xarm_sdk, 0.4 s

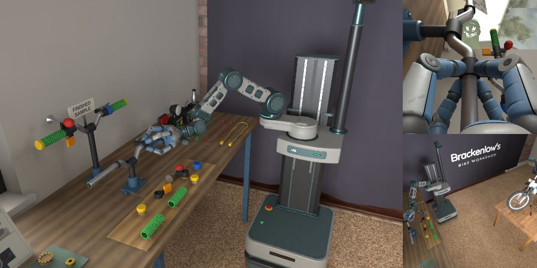R 609 -561 950, 88 -47 0, -34 -62 71, 23, tips 0 -21 156, 21 0 156, 0 21 156, -21 0 157. Base. Camera 1632 197 1570, -82 -40 -42, -43 90 -2
arm.set_servo_cartesian([608.8, -561.1, 950.4, 89.6, -44.5, 62.0])
arm.set_gripper_position(122)
arm.move_thumb(0.0, -21.4, 156.2)
arm.move_index(20.9, 0.0, 156.1)
arm.move_middle(0.0, 20.6, 156.2)
arm.move_ring(-21.2, 0.0, 156.6)
base.move(0.0, 0.0, 0.0)

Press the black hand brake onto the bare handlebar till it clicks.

arm.set_servo_cartesian([599.7, -561.9, 950.3, 89.7, -44.6, 61.4])
arm.set_gripper_position(148)
arm.move_thumb(0.0, -24.8, 156.4)
arm.move_index(24.2, 0.0, 156.3)
arm.move_middle(0.0, 24.1, 156.7)
arm.move_ring(-24.8, 0.0, 157.0)
base.move(-0.4, 0.0, -0.2)
